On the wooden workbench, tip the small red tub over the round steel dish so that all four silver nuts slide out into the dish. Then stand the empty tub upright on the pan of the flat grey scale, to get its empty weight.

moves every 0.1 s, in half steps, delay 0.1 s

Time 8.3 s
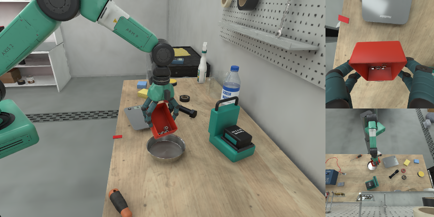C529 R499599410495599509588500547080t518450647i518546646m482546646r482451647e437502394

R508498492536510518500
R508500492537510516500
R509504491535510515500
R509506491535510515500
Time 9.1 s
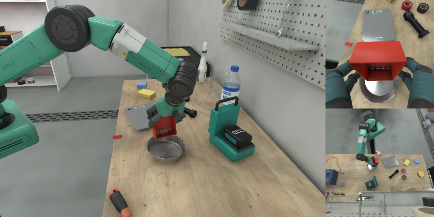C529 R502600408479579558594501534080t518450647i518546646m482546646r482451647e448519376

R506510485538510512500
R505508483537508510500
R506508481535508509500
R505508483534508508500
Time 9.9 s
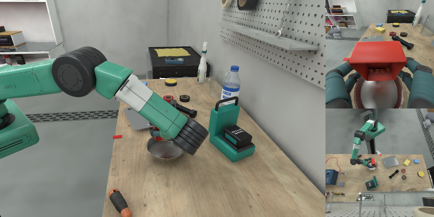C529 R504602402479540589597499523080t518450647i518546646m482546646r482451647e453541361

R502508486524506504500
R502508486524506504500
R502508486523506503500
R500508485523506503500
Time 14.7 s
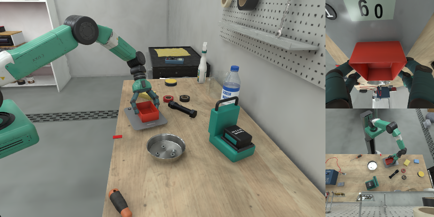C529 R481621462522583448592500538080t518450647i518546646m482546646r482451647e424527449

R500502500
hold
hold
hold
R500500500t500507500i500488500m500488500r500514500
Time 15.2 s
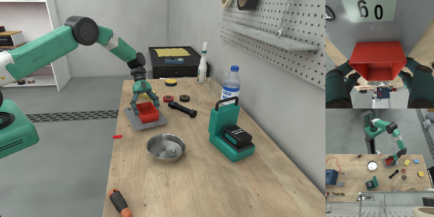C529 R481621462521583448592500538080t518450647i518546646m482546646r482451647e424527449

R500502500t500499500i500500501m500500501r500500501
Rt500498500i500502500m500502500r500498500
R499500502t500496500i500504500m500504500r500496500
R498492505t500490500i500512500m500511500r500490500
R496480509t500482499i500522499m500522499r500479499
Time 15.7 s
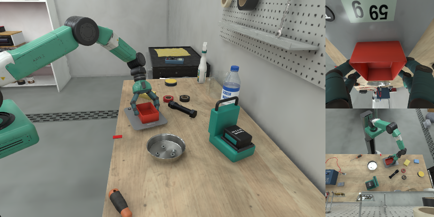C529 R481621462521583448592500538086t518447647i518549647m482550647r482448647e424527449

R490458522t500485500i500518500m500518500r500484500
R485436533r500491499
R481418544t500497500i500503500r500499500
R480412546
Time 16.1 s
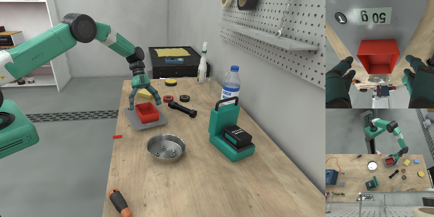C529 R479611467522583449592500538123t518430647i518569647m482569647r482431647e420523450

R481422542t500501500
R484438532
R492466518
R498488505
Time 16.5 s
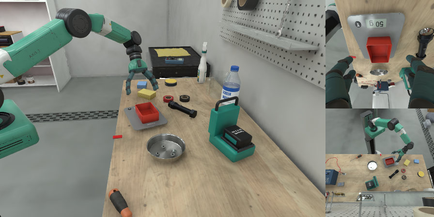C529 R475596475522583449592500538123t518431647i518569647m482569647r482431647e416520452

hold
hold
hold
hold
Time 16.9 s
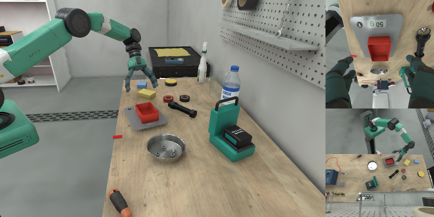C529 R475595475521583449592500538122t518431647i518569647m482569647r482431647e416520452

hold
hold
hold
hold
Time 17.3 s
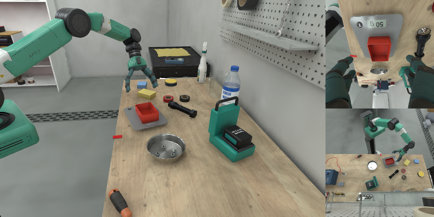C529 R475595475521583449592500538122t518431647i518569647m482569647r482431647e416520452

hold
hold
hold
hold
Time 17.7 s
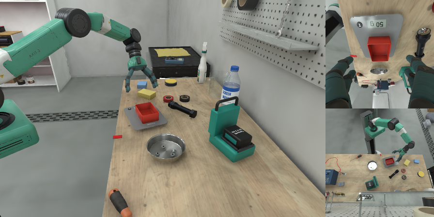C529 R475595475521583449592500538122t518431647i518569647m482569647r482431647e416520452

done
